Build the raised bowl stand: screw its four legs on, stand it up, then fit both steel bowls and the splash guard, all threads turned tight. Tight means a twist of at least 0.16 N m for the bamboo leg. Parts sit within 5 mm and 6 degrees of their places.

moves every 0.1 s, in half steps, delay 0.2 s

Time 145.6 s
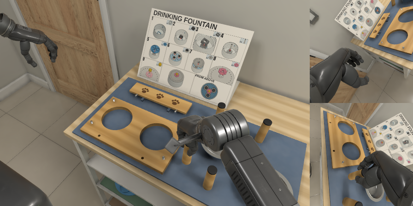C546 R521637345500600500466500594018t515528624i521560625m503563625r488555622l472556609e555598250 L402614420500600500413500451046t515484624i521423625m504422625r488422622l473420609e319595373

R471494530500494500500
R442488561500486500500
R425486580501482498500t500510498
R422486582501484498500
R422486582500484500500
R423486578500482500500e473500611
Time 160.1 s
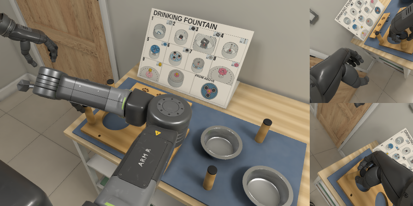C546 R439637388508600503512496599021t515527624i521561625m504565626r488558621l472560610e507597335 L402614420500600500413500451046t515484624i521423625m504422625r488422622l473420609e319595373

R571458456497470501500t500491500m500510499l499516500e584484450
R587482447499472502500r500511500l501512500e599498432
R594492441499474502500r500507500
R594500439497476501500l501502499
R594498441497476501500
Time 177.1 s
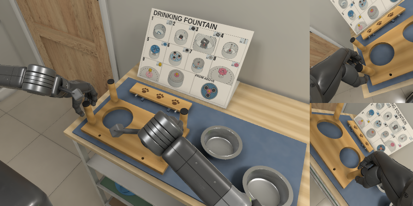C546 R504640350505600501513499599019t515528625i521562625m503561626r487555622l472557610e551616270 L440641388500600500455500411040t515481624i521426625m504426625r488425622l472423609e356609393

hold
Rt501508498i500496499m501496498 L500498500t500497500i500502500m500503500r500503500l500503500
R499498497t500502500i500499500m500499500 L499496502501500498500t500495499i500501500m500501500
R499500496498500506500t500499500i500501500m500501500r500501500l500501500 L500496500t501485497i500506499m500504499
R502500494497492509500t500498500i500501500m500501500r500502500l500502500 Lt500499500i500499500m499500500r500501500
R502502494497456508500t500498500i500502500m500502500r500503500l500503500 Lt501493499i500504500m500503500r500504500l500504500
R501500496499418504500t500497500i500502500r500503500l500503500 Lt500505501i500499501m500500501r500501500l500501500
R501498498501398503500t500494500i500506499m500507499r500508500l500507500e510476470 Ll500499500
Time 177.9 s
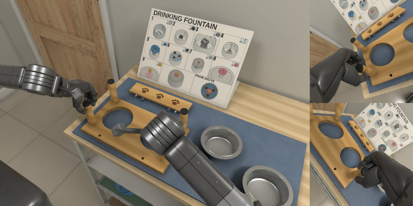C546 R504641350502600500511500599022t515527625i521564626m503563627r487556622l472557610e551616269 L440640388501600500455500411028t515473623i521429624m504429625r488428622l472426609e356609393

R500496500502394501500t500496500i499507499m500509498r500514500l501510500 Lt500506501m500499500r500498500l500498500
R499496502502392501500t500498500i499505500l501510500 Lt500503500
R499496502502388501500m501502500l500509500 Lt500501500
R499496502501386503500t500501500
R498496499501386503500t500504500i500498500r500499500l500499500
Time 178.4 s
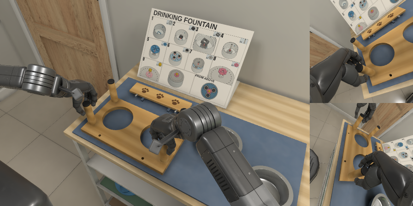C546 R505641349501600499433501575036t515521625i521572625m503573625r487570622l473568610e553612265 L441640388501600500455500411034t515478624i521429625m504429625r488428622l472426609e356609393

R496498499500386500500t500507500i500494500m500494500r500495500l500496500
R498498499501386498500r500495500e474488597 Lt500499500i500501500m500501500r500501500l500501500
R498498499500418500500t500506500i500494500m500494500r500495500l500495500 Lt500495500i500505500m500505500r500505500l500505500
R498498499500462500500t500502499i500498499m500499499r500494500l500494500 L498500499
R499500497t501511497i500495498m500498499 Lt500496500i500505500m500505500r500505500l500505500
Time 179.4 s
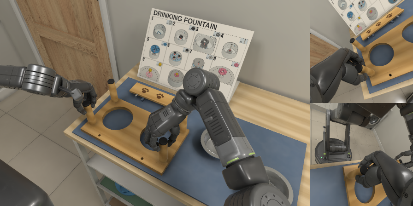C546 R505641350500600500403500474018t515531624i521565625m504563624r487562622l472564610e547612289 L441641389500600500448500414022t515473625i521436626m504436625r488436622l472434609e354609392

R498498499502600501500t504518494 L500496500501602498500i499513495m500506498e454446487
R500498500502596501500t505517494i499488496 L501496503499596497500t501479493i499513496m501508498r500502500l500502500
R500498500500592500500t505517495 L501496503499592497500t500482494r500502500
R500498500500594500500 L502496501499594497500t500483495i500511497m501507498
R499498497500598500500t504520493i499486496 L503496499501600498500t499485495i500509497m500505498
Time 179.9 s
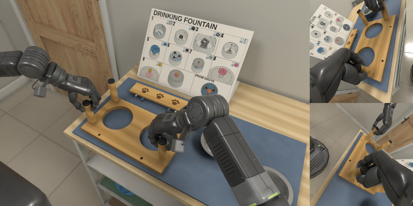C546 R505641349501600500420500560018t514531624i521565625m504563624r487562622l472564610e553611268 L440641389499600500401499487018t516469624i521437625m504436625r488440622l472439609e339599388

R499498497500602500500t504521492e497512501 L503496499501604498500t499488497i500507498m500504499
R498498499500606500500t505522492i499485495m500496499r500498500l500498500 L504496499500606500500t499491497i500505498m500503499
R500498500500608500500 L503496497500608500500t498493498i500504499e591506530
R499498502500612500500 L504496495500614500500t498493498i500503499m501502499
R497498501500600500500t504513496i499491497m500498499 L504496495500600500500t499495499i500501500m500501500
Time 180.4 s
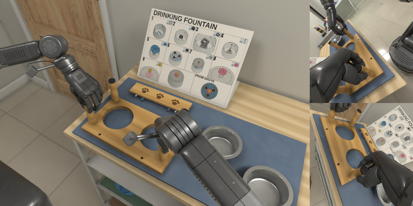C546 R504641349500600500495500600018t513531624i522565625m504563624r487561622l472563610e553612264 L441641389500600500427500568019t516471624i521438625m504437625r488442622l472440609e351602393

R498496499501558498500t501502500i500499500m501500500r500501500l500501500 L503494497499558502500t500498500i500499500m499500500
R498496499499502497500t501499500i500501500m500501500r500502500l500502500 L501496496499502502500t499499500m499498500r500499500l500499500
R498496499496444499500t501499500i500502500m500502500r500503500l500503500 L497496495502444501500t499500500i500498500m500497500r500498500l500498500e450494492
R499498497498404499500t501499500i500502500m500502500r500503500l500503500 L495498496502404501500t499500499i500498500m500497500r500497500l500497500
R499498496500390500500t500499500i500503500m500503500r500504500l500503500 L494498498501390503500t500501499i500497500m500497500r500497500l500497500
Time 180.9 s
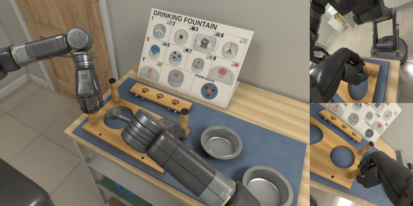C546 R505641350500600501553499585021t512529624i522565625m504564624r487561622l472563610e549617279 L442640389500600499479501598022t517474625i521437625m503438625r488442622l472440609e367603397

R501498496500392500500t501494499i500504500m500505500r500508500l500507500e515464435 L496500499499392502500t500504499i500494500m500493500r500491500l500492500
R502498501499396502500t501494500m500506501r500508500l500509500 L498500499500396500500t499503500i500494500r500491500l500491500
R502498501499398502500i499502500m500504501 L498500499501398498500r500491500l501491500
R500498500501400503500m500501501l500503499 L498500499501402498500
R500498500501406503500 L498496499501408498500m501500500r500498500
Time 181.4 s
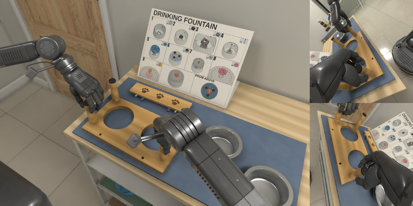C546 R505641349501600499467501594031t514524624i522570625m504570624r487570622l472571610e554609263 L441640389500600499410500544032t516478624i521431625m503430625r488433622l472431609e345600391

R500498500500408500500t501500500 L499498497500408500500e493514496
R500498500500404500500 L499498496500404500500e520546503
R500498500500398500500t501502500i500499500m500498500r500497500l501497500 L499498497500398500500t499497500i500501500m500501500r500503500l500501500e547558511
R500498500500394500500t500504500i500497500m500495500r500495500l501494500 L498498499500392500500t499495500i500504500m500504500r500505500l500504500
R498498499500392500500m500495500r500495500 L498498499500390500500t500495500r500505500
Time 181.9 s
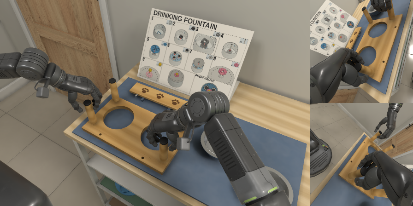C546 R505641349501600500407501536034t515522624i521571625m504571625r487572622l472574609e552611274 L441641388500600500408500462034t516478624i521429625m504429625r488428622l473426609e340603388

R499500497500426500500t500503500i500497500m500495500r500495500l500495500 L501498498502424501500t500496500i499499500m500504500r500505500l500504500
R501500498500470500500t500503500i500497500m500496500r500496500 L499498497501468503500t500496500m500504500r500504500l500505500
Rt500498500i500497500l500498500 L497500497m500504500
R497498497501504498500i500497500 L497500497499504502500t500495499i500504500m500501500l500503500
R499500497501542498500t500503500i500501500l500499500 L499500497499542502500t501485495i500511498m500503498
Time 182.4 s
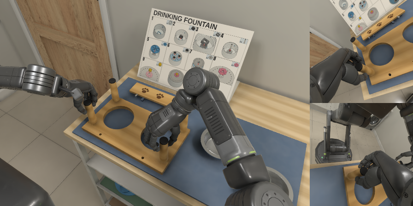C546 R505641350500600500406500467024t515526624i521567625m504564625r487565622l473567609e547611290 L441641389501600500455501411025t515472624i521430625m504433625r488435622l473432610e356611392

R501500498500586500500t501515497i500496499m500497499e527498427 L500500500499586502500t503474490i500517496m500506497
R501498496500604500500t502526492i500490497m500494497 L498498499500604500500t503475489m500506497
R497498497500602500500t504532487i499485495m501492496r500496500l500496500 L501496498501604498500t503474488i499516495m500507498e432462477
R498498499502598501500t505528489m501493497 L501496498499598497500t503475489i499517495
R498496499502596501500t505527490i499485495r500496500l500496500 L503496499499596497500t504474488i499519494m501509497r500502500l500502500
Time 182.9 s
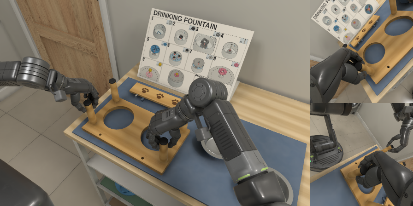C546 R505641349501600500401501514018t514530624i521565625m504561624r487563622l473565609e551611279 L440641389499600500419499441018t515466623i521432625m504435624r488437622l473435610e344607389

R496496499502596501500t505525491m500494499 L503496499499594497500t504474489i500518494
R496498499502598501500t505522492i499487496m500495499 L505496497499598497500t503476490i500516495m501507497
R496498499502600501500t505519494i499491497m500496499 L504496495500600500500t503479492i499514496m501506498
R496498501500602500500t504515496i499493498m500498499e497514509 L504496495500604500500t502481493i499512497m500505499
R496498501500606500500t504512497i500494499 L504496495500608500500t502482494i499511497
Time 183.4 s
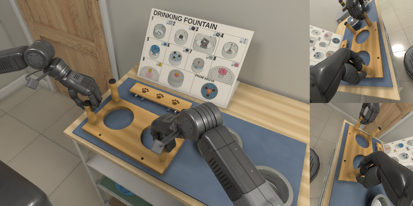C546 R505641349501600500447501584017t513530624i521564625m504560625r487559622l472561609e554608262 L440641389500600500403500523017t515467623i522433625m504436624r488438622l472436610e342604388

R496498501501610498500t504510498i500495499m500499500 L504496493498610499500t502482494m500504499e595504530
R496498501501614498500t505509498 L503498492500614500500t501484495i500509498m501503499e602492528
R496496501503592499500t505509498i499496499 L502496494499594502500t501485495i500508498m501502499e586488520
R496496501503550499500t505508498i499497499m500499500 L502496494499552502500t500486495i500507498m500501499
Lt499486496
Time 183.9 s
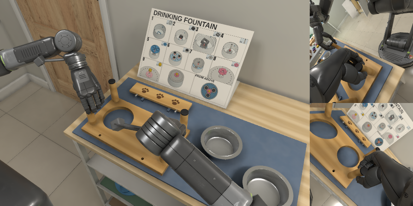C546 R505641349500600499538501593019t513529624i521564625m504561625r487559622l472561609e551613274 L441641389501600500462501592018t516468624i521434625m504437625r488439622l473437610e362606395

Lt499485495i499508497m500502499
Rt503509498i500496499m501497499 Lt500482494i499510497m500503499
Rt501504499i500498499m500498499 Lt500491498i499505499m500502500
Rt499500500i500499500m500499500 L499496496t501500500i500500501m500499500
R497496501500474500500t500499500i500501500m500501500r500501500l500501500 L499496496502476501500t500501500i500499500r500499500l500499500
R498498499500430500500t500498500i500502500m500502500r500502500l500502500 L499496497501430503500t500501500i500498500m500498500r500498500l500498500
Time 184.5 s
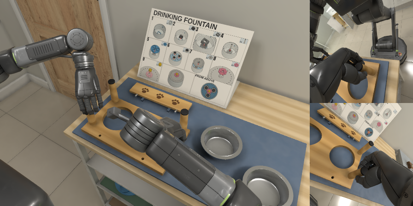C546 R505641349500600500557500582020t515529624i521565625m503562626r487559622l472561609e549615280 L441641389500600499483501599019t516468624i521433625m504436625r488439622l472437610e368605396

R499498497500398500500t500498500i500503500m500502500r500503500l500503500 L496498499499398502500t500501500i500498500m500497500r500497500l500497500
R499498496500390500500t500498500i500503500m500503500r500504500l500504500e520464414 L495498496500390500500t500502500i500497500m500497500r500496500l500496500e403492474
R501496498502392501500t500496500i500505500m500507499r500509500l500510500 L497498497500392500500t500506500i500497500m500495500r500491500l500491500
R502496501501396503500i500503500r500510500l500510500 L496498499500396500500t499507500i500499500r500493500
R501498503501398503500 L498500499500398500500t499505500
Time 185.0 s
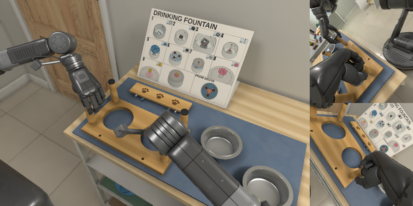C546 R504641349501600499499501600026t515526624i521568625m503565626r487562622l472564609e553610266 L441640389500600500430500572025t516472624i521430626m504433625r488435622l472433610e353605393

R502498501502402501500m501501500 L499498497500402500500t499502500
R500498500502404501500i500501500 L499498497501406498500
R500498500500404500500 L499498497501404498500e497524495
R498498499500398500500 L499498497500400500500e531560502
R498498499500394500500t500505500i500497500m500496500r500495500l500495500 L499498497500394500500t500495500i500506499m500504500r500505500l500503500
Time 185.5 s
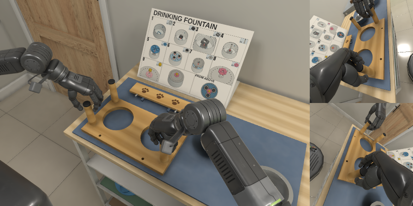C546 R505641349501600500421501562034t515522624i521571625m504571625r487572622l472573609e553609267 L441641389500600500401500490034t515478624i521429626m504429625r488428622l472426610e339601388

R500498500500388500500i500496500m500495500l500494500e475496595 L499498497500386500500l500504500
R501500498500402500500t500505500m500495500r500495500 L499498497502400501500t500495500i500505500m500504500r500505500l500504500
R501500498500442500500t500499500i500496500m500495500r500496500l500496500 L501498498502442501500t500496500i500499500m500504500r500504500l500505500
R499500497i500496500r500497500 L499498497501480503500t500496500m500504500r500503500l500505500
Ri500496500 L497498497499496502500t501491498i499505499m500501500r500504500l500506500
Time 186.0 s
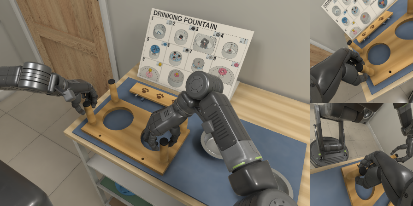C546 R505641350500600501403500475026t515526624i521568625m504567625r487567622l472568609e548610288 L441641388501600500448501415025t515473624i521434625m504433625r488433622l472429610e354613391

R499498497501518498500t501506499i500499500r500496500l500497500 L498500499499516502500t502479493i499512497m500503498
R501500498501560498500t502518496i500494498m500497499 L500500500499560502500t503470487i499518494m501506497
R501500498500596500500t503529490i500488496m500494497 L500500500499598502500t502473489m500505498
R499498497500610500500t504530488i499485494m500493497e527494406 L500498500500610500500t503473489i499518494m500506498r500502500l500502500e415464476
R497498497500608500500t505526490m500496498 L501498498499608497500t503475490e437446485
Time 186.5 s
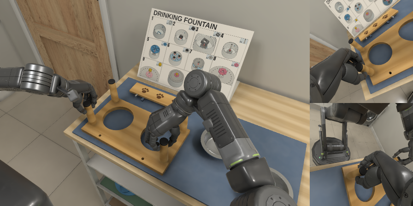C546 R505641350501600501401501484020t514528624i521565625m504563625r487561622l472564609e549610286 L441641388500600500441500420018t515468623i521434625m504437624r488438622l472437610e352612390

R496496499502602501500t506525491i499483495m500495499r500498500l500498500 L500498500499602497500t503476491i500517495e468452496
R496496499502598501500t506523492i499485495m500496499 L502498501499596497500t504479492i500515496m501504499
R496498499502596501500t506521493i499488496m500497499 L503498499499594497500t503481493i500513496
R494498500502596501500t506516495i499491497m501499500 L503498497500596500500t503483495i499512497m501502500
R494498500502598501500t505512497i499494498m501501500e497510495 L501498496500598500500t502486496i500510498m500501500
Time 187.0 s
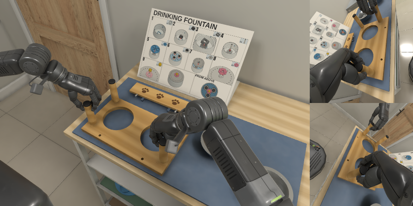C546 R505641349501600499428501569016t513531624i522564625m504559624r487559622l472562609e554608265 L441641389500600500400500499018t515468624i521435625m504437624r488440622l472438610e340603388

R494498500502600501500t506510498i500495499m500502501 L501498496500602500500t502488497i500509498
R494498500502602501500t506508498i500496499 L501500496498604499500t501489497i500507498m500500499
R495498503502608501500t506509498i500494499 L502500494500610500500t501491497i499506498m500499500
R495498503502608501500t505508499i499495499m500499500 L500498494500610500500t501493498i499504499e600498523
R495496503503574499500t502503500i500498500 L499498496499576502500t500497500i500501500m500500501
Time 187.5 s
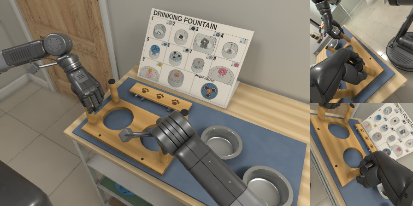C546 R505641349500600499507501600019t513529624i521564625m504561625r487559622l472561609e553610266 L441641389500600499436501576019t515470624i522436626m504437624r488440622l472438610e355606393

R495494503501528498500t500501500i500501500m500501500 L499496497499528502500t499499500i501499500
R496496501499466497500t499500500i500502500r500502500l500502500 L497496497501464503500t499500500i501499500m500499500r500498500l500498500
R496496499500416500500t500499500i500503500m500502500r500503500l500503500 L497498497502416501500t499501500i500498500m500498500r500497500l500497500
R499496496500394500500t500499499i500504500m500502499r500503500l500503500 L495498496502396501500t500501500i500497500m500497500r500497500l500497500
R501496498502394501500t500496499i500506500m500506499r500506500l500506500e519462424 L497498497500394500500t500505500i500495500m500495500r500494500l500494500e410490474
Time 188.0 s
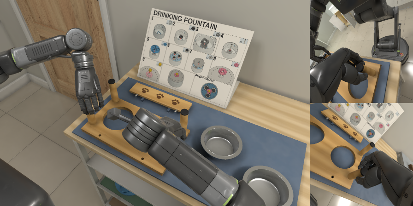C546 R505641350500600499547501588022t513526625i521565625m504563625r487559622l472562609e550613277 L442640389500600499472501596022t515473625i522434626m504437625r488440622l472438610e366606396

R500498500502398501500t501496500m500507500r500509500l500510500 L498498499500398500500t500506499i500496500m500495500r500490500l501491500
R502498501501400503500t502497500i500502500r500509500 L497500501500402500500t500504499m500496500r500492500l500492500
R500498500501402503500 L498500499500402500500t500501500i499499500
R500496500501404503500 L497498497500404500500m500499500
R500498500502404501500 L497498497501406498500e478500489
